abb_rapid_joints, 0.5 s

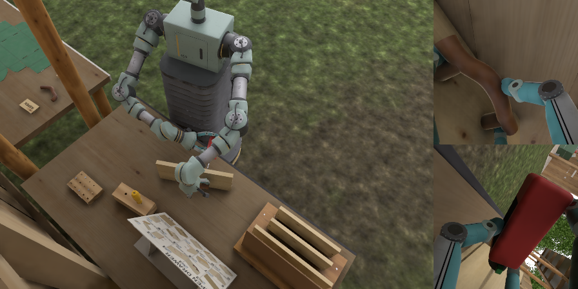R joints 58 9 -92 85 -76 36 112, 375 221 827, -25 87 -43, -5 43 90, 76, tips 0 -9 144, 57 39 150, -44 40 151. L joints 82 25 -94 51 -118 102 10, 612 241 839, -13 -3 -99, 95 27 -13, 87, tips 0 0 140, 66 -40 146, -62 -47 146. Torso joints 357. Base. Camera 1077 547 2141, -48 -20 -86, -41 91 2
T_ROB_R: MoveAbsJ [58.4,9.4,-91.8,85.2,-76.0,35.5,112.4], vmax, fine, tool0;
T_ROB_R: g_MoveTo 75.8;
T_ROB_R: Set_thumb [0.0,-9.4,143.6];
T_ROB_R: Set_index [57.0,38.9,150.0];
T_ROB_R: Set_middle [-43.6,40.1,150.6];
T_ROB_L: MoveAbsJ [81.7,24.9,-94.3,51.1,-117.9,102.4,10.0], vmax, fine, tool0;
T_ROB_L: g_MoveTo 87.3;
T_ROB_L: Set_thumb [0.0,0.4,139.9];
T_ROB_L: Set_index [65.8,-40.0,146.4];
T_ROB_L: Set_middle [-61.9,-46.5,146.3];
Set_torso [357.4];
Set_base [0.0,0.0,0.0];

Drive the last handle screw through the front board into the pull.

T_ROB_R: MoveAbsJ [58.5,9.5,-91.4,84.8,-75.9,35.3,112.5], vmax, fine, tool0;
T_ROB_R: g_MoveTo 61.3;
T_ROB_R: Set_thumb [0.0,23.3,116.7];
T_ROB_R: Set_index [37.6,16.4,152.4];
T_ROB_R: Set_middle [-28.0,10.2,149.9];
T_ROB_L: MoveAbsJ [81.2,25.6,-93.7,52.5,-117.7,102.0,11.8], vmax, fine, tool0;
T_ROB_L: g_MoveTo 72.3;
T_ROB_L: Set_thumb [0.0,-29.7,110.4];
T_ROB_L: Set_index [41.9,-20.2,150.6];
T_ROB_L: Set_middle [-38.1,-17.7,150.7];
